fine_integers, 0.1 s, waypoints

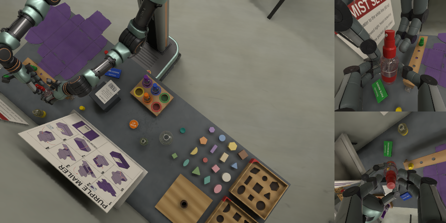R 696 21 265, 13 35 -93, -35 -86 -37, 34, tips 0 -26 146, 12 25 146, -12 25 146. L 695 42 222, 51 -67 -54, -86 -42 -29, 31, tips 0 22 143, 12 -26 147, -12 -26 147. Base. Camera 564 644 1303, -13 -10 -99, -62 78 0
69635,2139,26487,-27111,5283,-801,3386,0,-2618,14556,1152,2499,14630,-1151,2458,14626,69547,4158,22161,20501,-15089,13322,3071,0,2166,14333,1152,-2632,14699,-1151,-2598,14687,0,0,0

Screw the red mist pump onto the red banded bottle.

69494,761,29367,-27134,5246,-829,3337,0,-2611,14563,1152,2574,14623,-1151,2472,14621,69574,4157,22196,20500,-15092,13324,1558,0,-569,13101,1152,-70,13724,-1151,17,13687,86,-7,0
